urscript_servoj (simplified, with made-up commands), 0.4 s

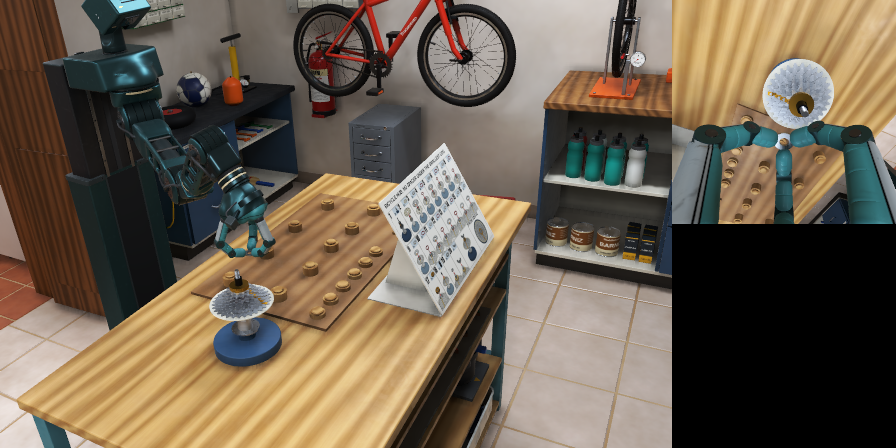R joints 24 70 63 15 -95 163, 651 -225 221, 0 0 -100, -100 1 0, 17, tips 0 -17 136, 15 8 136, -15 8 136. Torso joints 590. Base. Camera 1486 -1037 849, -53 72 -45, 82 57 -7
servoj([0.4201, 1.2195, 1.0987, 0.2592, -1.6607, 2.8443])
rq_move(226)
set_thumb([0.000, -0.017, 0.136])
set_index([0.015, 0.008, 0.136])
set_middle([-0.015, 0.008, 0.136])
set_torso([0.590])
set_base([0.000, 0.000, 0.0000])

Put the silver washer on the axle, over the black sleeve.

servoj([0.4753, 1.2180, 1.1022, 0.2616, -1.6622, 2.8401])
rq_move(252)
set_thumb([0.000, -0.015, 0.135])
set_index([0.010, 0.006, 0.133])
set_middle([-0.010, 0.005, 0.133])
set_base([0.000, 0.000, 0.0001])
